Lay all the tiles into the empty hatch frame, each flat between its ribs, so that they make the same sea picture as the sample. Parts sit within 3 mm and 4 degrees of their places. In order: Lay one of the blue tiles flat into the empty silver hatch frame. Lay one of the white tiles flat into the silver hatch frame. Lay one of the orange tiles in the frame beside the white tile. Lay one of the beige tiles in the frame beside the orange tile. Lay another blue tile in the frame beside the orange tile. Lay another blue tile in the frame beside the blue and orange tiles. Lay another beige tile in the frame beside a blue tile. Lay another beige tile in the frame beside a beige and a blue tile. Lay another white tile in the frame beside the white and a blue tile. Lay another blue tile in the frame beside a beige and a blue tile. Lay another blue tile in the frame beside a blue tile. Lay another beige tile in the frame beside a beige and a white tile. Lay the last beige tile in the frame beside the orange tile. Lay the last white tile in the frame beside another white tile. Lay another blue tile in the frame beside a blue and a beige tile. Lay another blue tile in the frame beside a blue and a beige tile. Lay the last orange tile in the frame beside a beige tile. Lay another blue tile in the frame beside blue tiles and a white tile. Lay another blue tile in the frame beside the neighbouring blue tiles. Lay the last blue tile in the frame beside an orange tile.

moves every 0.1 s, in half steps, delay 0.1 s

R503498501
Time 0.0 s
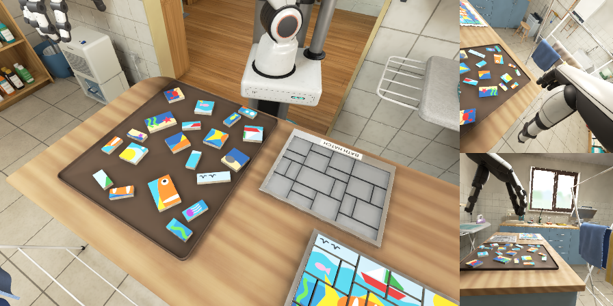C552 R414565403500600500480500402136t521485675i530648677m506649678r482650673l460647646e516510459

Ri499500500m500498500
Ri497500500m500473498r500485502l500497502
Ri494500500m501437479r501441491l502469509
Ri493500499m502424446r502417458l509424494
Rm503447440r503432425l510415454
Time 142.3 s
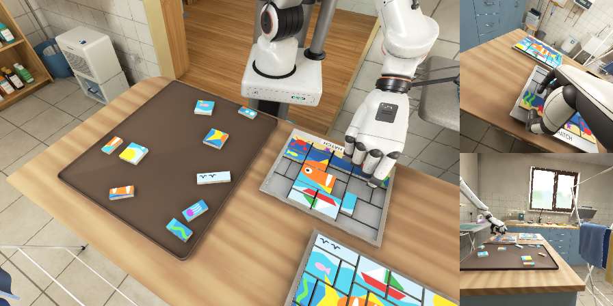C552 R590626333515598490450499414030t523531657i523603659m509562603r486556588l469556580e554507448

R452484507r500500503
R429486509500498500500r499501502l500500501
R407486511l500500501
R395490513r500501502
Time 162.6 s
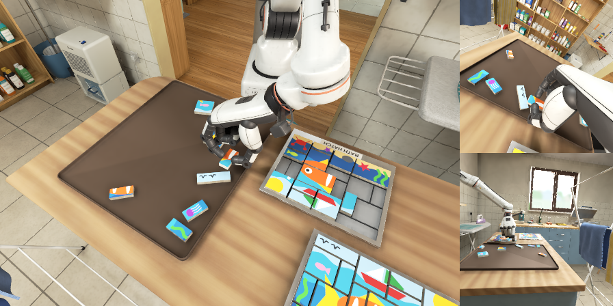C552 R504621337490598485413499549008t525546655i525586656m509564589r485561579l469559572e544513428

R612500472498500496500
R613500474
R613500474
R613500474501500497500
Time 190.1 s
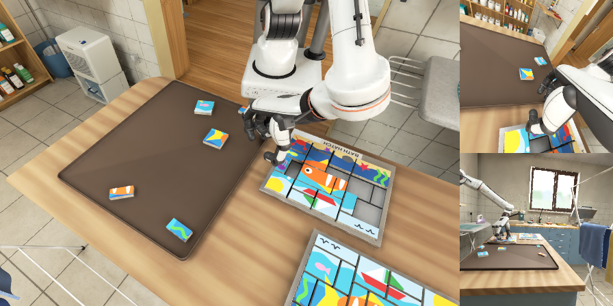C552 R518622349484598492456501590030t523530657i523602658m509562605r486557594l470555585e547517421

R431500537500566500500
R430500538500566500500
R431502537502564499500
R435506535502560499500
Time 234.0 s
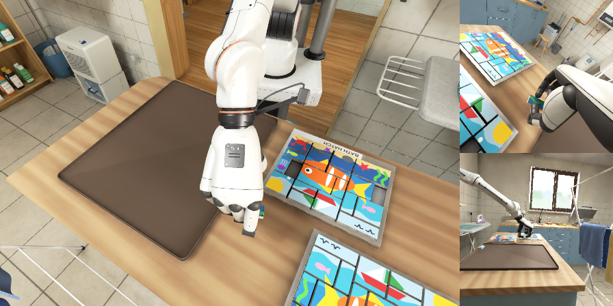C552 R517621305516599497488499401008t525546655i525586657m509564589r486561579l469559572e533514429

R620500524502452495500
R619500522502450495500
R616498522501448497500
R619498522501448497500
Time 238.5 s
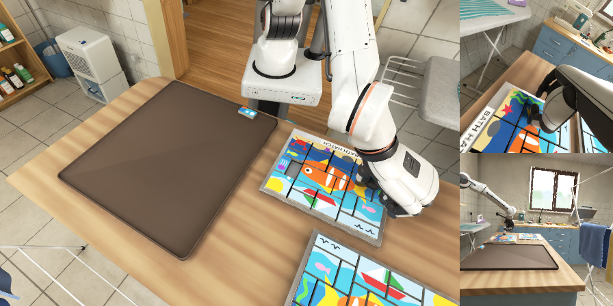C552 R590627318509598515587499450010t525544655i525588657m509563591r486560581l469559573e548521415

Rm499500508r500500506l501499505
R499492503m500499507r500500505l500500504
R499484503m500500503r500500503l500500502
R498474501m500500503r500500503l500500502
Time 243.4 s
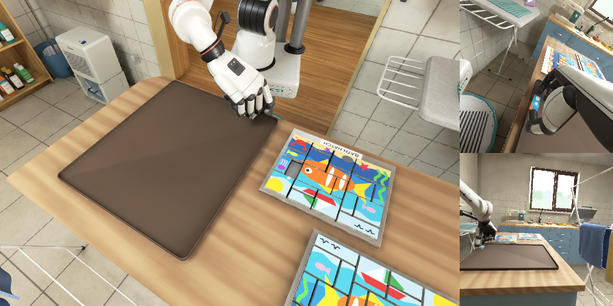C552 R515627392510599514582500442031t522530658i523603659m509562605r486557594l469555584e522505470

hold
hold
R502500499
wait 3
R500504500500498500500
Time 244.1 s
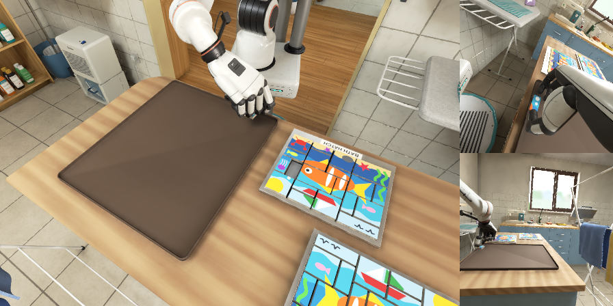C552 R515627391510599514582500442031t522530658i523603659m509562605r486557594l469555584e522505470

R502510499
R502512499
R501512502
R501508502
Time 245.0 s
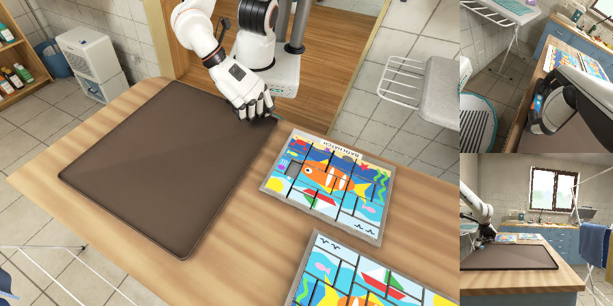C552 R516630391510599514582500443031t522530658i523603659m509562605r486557594l469555584e520505468

Rt501505498
Rt500499501i500499499
Rt500503500i501495498m500500498r500500499l501500499
Rt500508498i501491496m500499495r500500496l501501496
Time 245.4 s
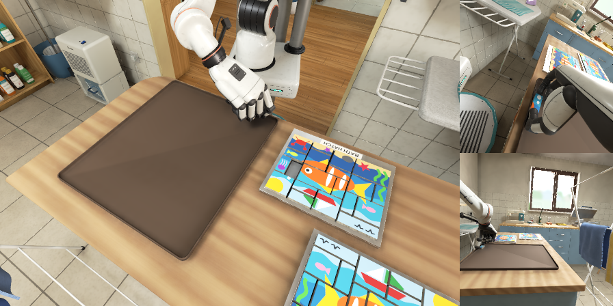C552 R516630391510599514582500443027t523533656i524600657m509562605r486557594l469555584e520505468

Rt501513497i502488496
Rm500500495r500500496l501501496
Rt501513496m500500495r500500496l501501497
Rm500500496r500500496l501501497
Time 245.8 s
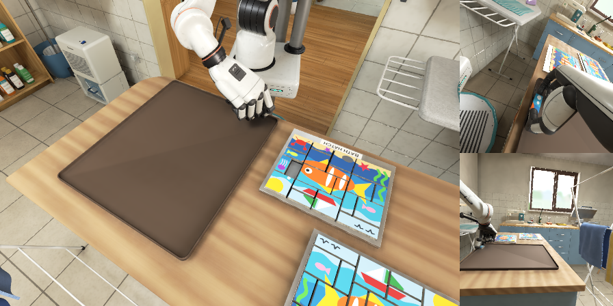C552 R516630391510599514582500443026t523532656i524599656m509561600r486557589l470556580e520505468

Rm500500496r500501496l500501497
R500498500m500500496r500501496l500501497
R500484500m500500496r499501496l500501497
R500470500m500501496r499501496l500501497
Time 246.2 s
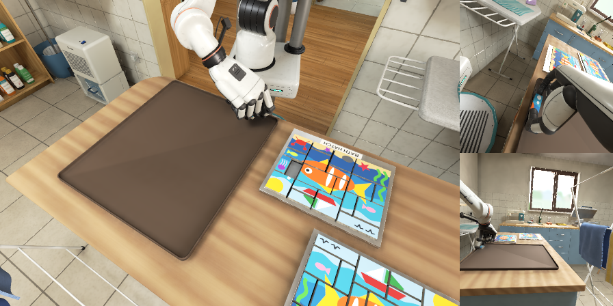C552 R516630391510599514582500443026t523532656i524599656m509561594r486558584l470558576e520505468

R503468496500504500500
R505470488500510500500m500502498r500502498l500501498
R511476474500520500500
R519480461500530500500
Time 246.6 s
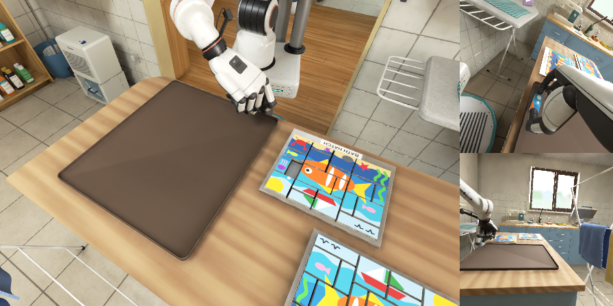C552 R516624390510599513580500440027t523532656i524599656m509563590r486559580l469559573e523505472

R526488449500542500500r499502499
R529494438498552501500
R532498434497554499500
R532498434496554500500
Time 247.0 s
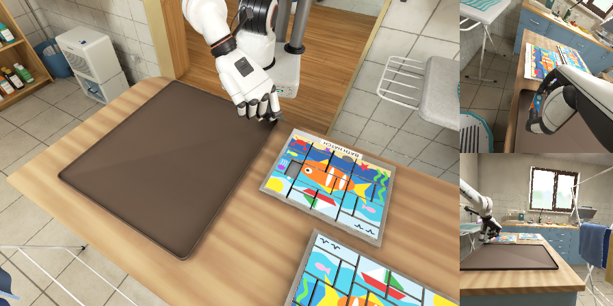C552 R522621378514598511559501419028t523532656i524599656m509564589r485561579l469560572e525504476

R527498443496548500500
R526498449496544500500
R522498455496538502500
R519498459496534502500
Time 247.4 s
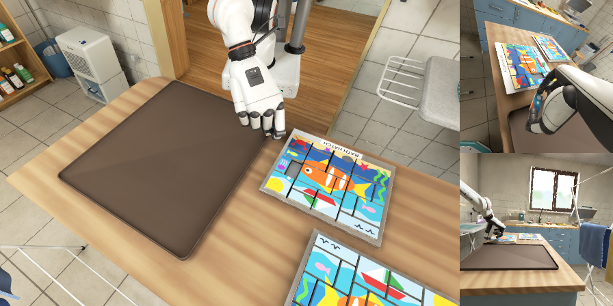C552 R528621365518598505525501403028t523532656i524599656m509564589r485561579l469560572e526504477

R518498464496530502500
R516498469496526502500
R513498473496522502500
R512498476498520501500
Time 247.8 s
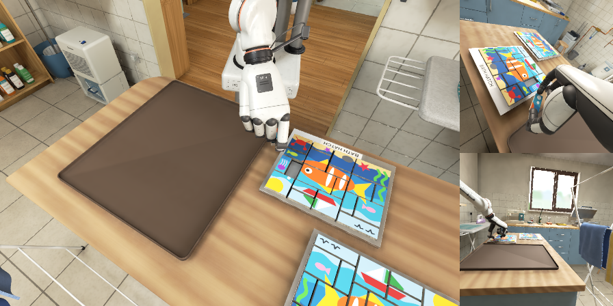C552 R532621357518598502505501400028t523532656i524599656m509564589r485561579l469560572e526504476

R511498478498518501500
R510498479497518499500
R509498482497516499500
R510498484498514501500
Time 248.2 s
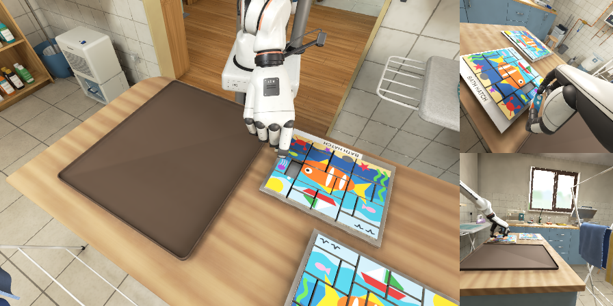C552 R535621351517598498488500401028t523532656i524599656m509564589r485561579l469560572e526504474

R510498484500514500500
R508498485500514500500
R508500485500514500500
R509500482500514500500
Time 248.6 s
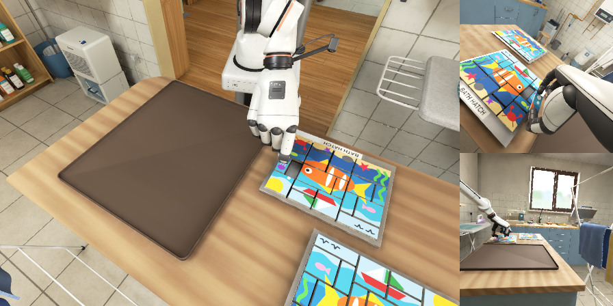C552 R537621347517598496477500403028t523532656i524599656m509564589r485561579l469560572e526505471

R510498479500516500500
R510498479498518501500
R511500478498518501500
R511502477500520500500
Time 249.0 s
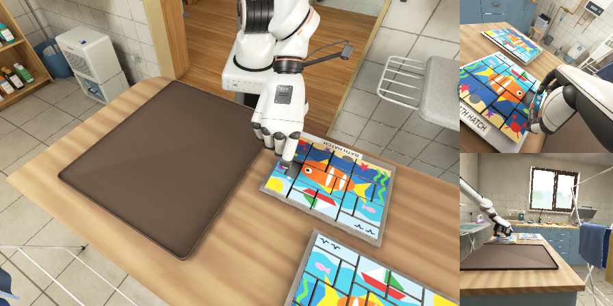C552 R539621342516598494465500406028t523532656i524599656m509564589r485561579l469560572e527505467

R511506478500520500500
R510506479498516501500
R506508486498512501500
R503508492499508498500
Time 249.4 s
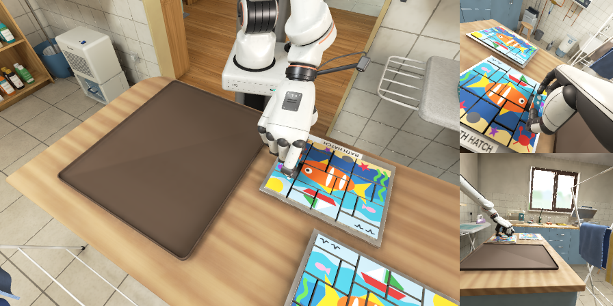C552 R542622337515599491452500412028t523532656i524599656m509564589r485561579l469560572e529506461

R502508499
R498508501
R499506503
R499504503
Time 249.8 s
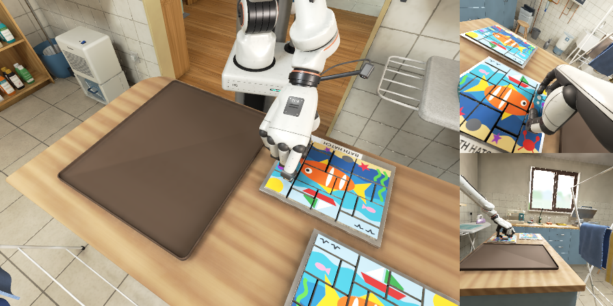C552 R543624335515598491449500414028t523532656i524599656m509564589r485561579l469560572e530507459

hold
hold
hold
Ri502489497
hold
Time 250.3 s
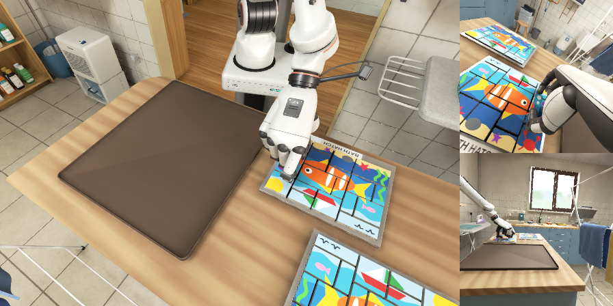C552 R543625336515598491449500414027t523532656i524599656m509564589r485561579l469560572e530507458

R496498502
hold
hold
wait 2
R499502503500502500500
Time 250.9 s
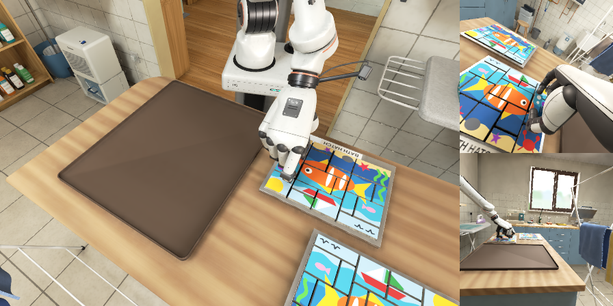C552 R542625336515598491449500414027t523533656i524600657m509564589r485561579l469560572e530507458

R499506503
R499510503
R499508503
R499506503
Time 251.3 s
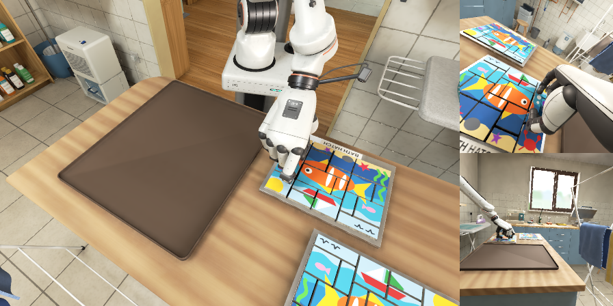C552 R542626336515598491449500414027t523533656i524600657m509564589r485561579l469560572e530507457

R498504501
R498504501
hold
hold
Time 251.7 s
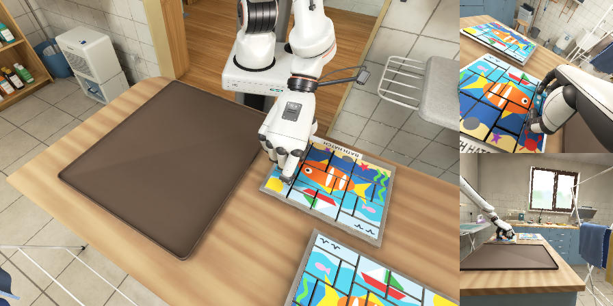C552 R542628336515598490449500414027t523533656i524600657m509564589r485561579l469560572e530507457

hold
hold
R498496501
R498492501
hold
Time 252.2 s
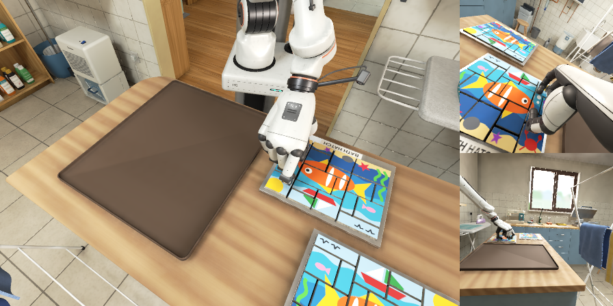C552 R542628336515598491449500414027t523533656i524600657m509564589r485561579l469560572e530507457

R499496503
hold
hold
hold
R500498500500502500500
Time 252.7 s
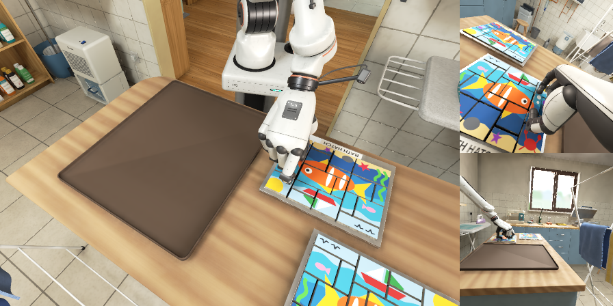C552 R542627336515598491449500414027t523533656i524600657m509564589r485561579l469560572e530507457

R500498500500504500500
hold
R499500503
R499502503
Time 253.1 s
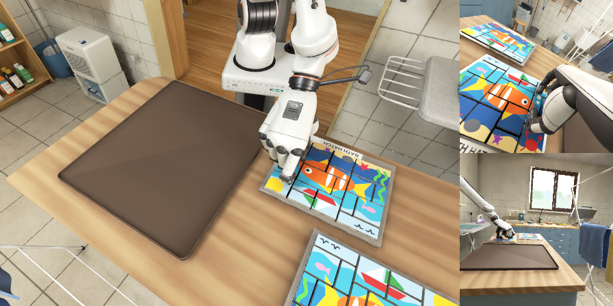C552 R543627336515598490447500415027t523533656i524600657m509564589r485561579l469560572e530507457

R499504503
hold
R498502501
hold
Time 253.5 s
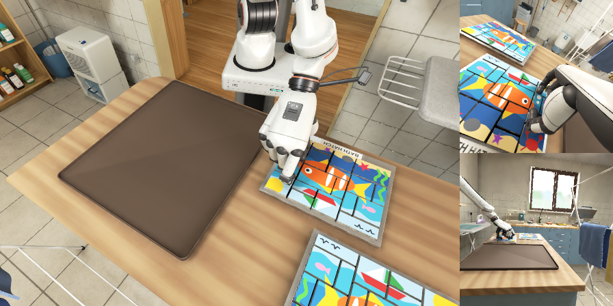C552 R543628336515598490447500415027t524533656i524600657m509564589r485561579l469560572e530507457

hold
hold
Rt501506498i500494498
Rt501500500i500499500
Rt499499502i500501500
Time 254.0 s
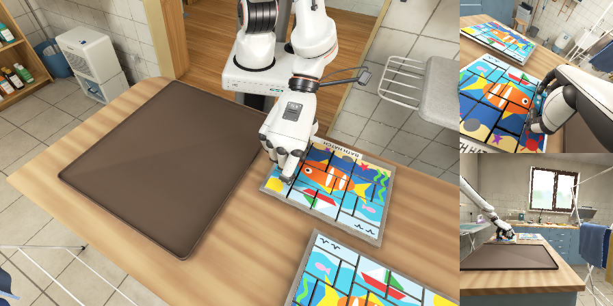C552 R543628336515598490447500415027t524533656i524600657m509564589r485561579l469560572e530507456

Rt498499504i500502500
Rt497499504
hold
R499500503t499498502i500501500
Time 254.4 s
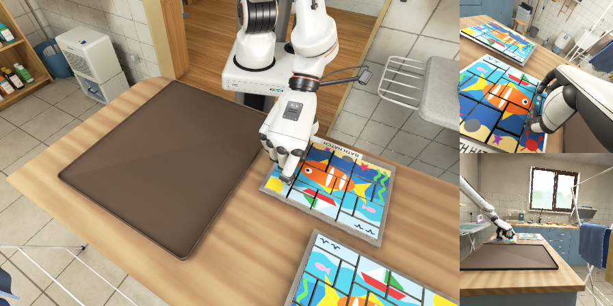C552 R543627336515598490447500415028t523533658i524602657m509564589r485561579l469560572e530507457

R497494504t498497502
R497490504
Rr501500500l499500500
Rt501499499i500501502m500499504r501499502l499499502
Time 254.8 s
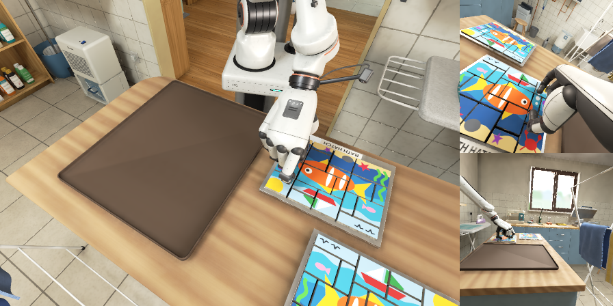C552 R542626336515598490447500415031t521531660i524602657m509564589r485561579l469560572e530507457

Rt502501497i499501502m500499508r501495505l501496504
Rt502501497i499500501m500500508r500499507l501498505
R501490502500502500500t498496508i498505510m500500509r499499505l502498508
R502478508500506500500t499491516i499506518m500499508r499499503
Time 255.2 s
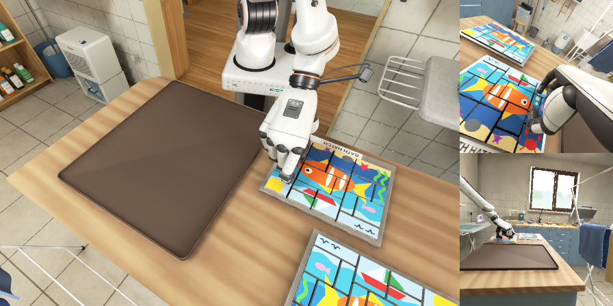C552 R543626336515598490447500415030t523531657i523603659m509563597r487558584l469556576e530507458

R505466515498512501500t502486516i499514515r500500503l500501504
R510460524498520501500t501484509i500511506m500500503r500500503l500500503
R515454535500532500500t500482504i500518502r500500503
R522448547502544499500t502484501i500518501r500500503
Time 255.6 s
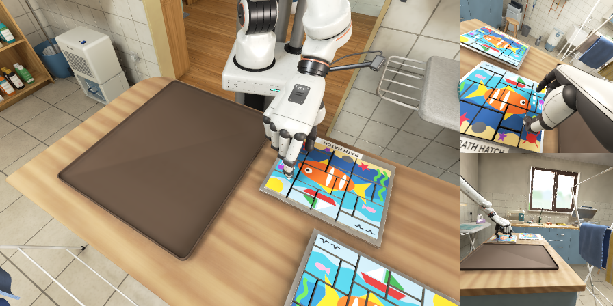C552 R544619340513598487437499423056t523513676i522619677m509562605r486558590l469556583e530506463

R526444556502552499500t503482500i500519500r500500503l501500501
R527448558503552501500t498482499i500512500
R526452556503552501500t497485498i500512498r500499502
R526454556503554501500
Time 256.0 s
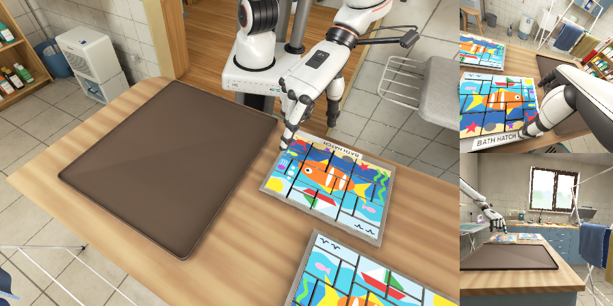C552 R549608350509598483415499448089t524492677i521642678m509562605r486558593l470556584e530505469

R524458553504550500500
R524464546504544498500
R516474537504534498500
R510484524504522500500
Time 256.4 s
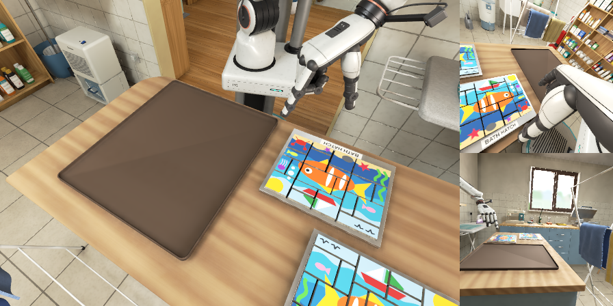C552 R555599361503598480401500484099t522484675i521648677m509562605r486557594l470556585e533505468

R504492512504510500500
R502496504
hold
R498500501500500500500
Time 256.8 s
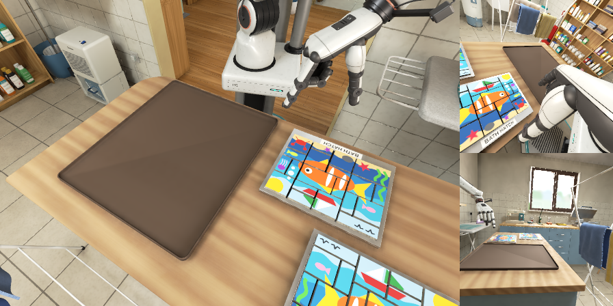C552 R556597364501598482400500494099t522484675i521648677m509562605r486557594l470556585e534505466

hold
hold
hold
hold
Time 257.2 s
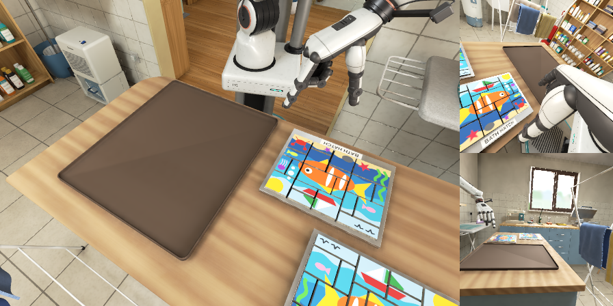C552 R556597364501598482400500494099t522484675i521648677m509562605r486557594l470556585e534505466

hold
hold
hold
hold
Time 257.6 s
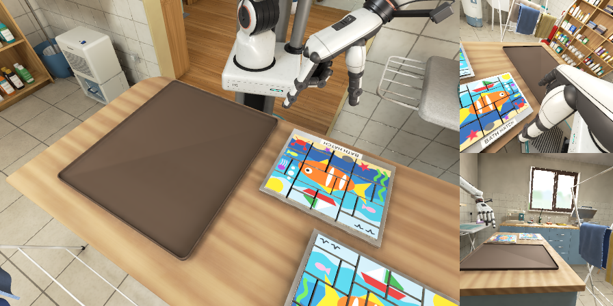C552 R556597364501598482400500494099t522484675i521648677m509562605r486557594l470556585e534505466

hold
hold
hold
hold
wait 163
done
